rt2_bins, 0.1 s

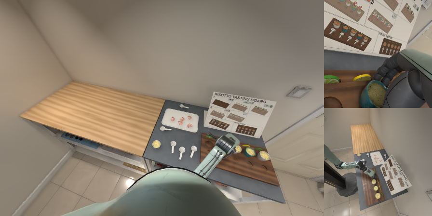R 536 -309 56, 9 -8 -99, 72 -68 11, 65, tips 19 14 149, 31 98 150, 8 98 150, -13 50 76. Base. Camera 107 21 787, 66 18 -73, 26 -96 0

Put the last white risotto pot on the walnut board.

0 128 128 128 128 128 128 112 128 128 128 128 128 128 128 128 128 128 128 128 128 128 128
